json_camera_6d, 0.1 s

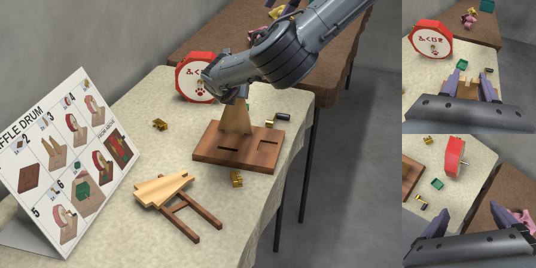R 245 -402 1584, -46 69 56, -29 -71 64, 94. L 104 -128 1384, 26 -3 97, 95 16 -25, 43. Base. Camera 814, 0 -84 -54
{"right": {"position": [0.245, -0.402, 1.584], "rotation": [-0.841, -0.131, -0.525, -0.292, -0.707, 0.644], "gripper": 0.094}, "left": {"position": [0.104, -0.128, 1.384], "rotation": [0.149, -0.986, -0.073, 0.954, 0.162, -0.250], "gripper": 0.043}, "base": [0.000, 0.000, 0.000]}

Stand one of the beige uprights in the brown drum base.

{"right": {"position": [0.245, -0.403, 1.584], "rotation": [-0.841, -0.131, -0.525, -0.291, -0.708, 0.644], "gripper": 0.094}, "left": {"position": [0.104, -0.122, 1.388], "rotation": [0.150, -0.986, -0.070, 0.954, 0.163, -0.250], "gripper": 0.033}, "base": [0.000, 0.000, 0.000]}
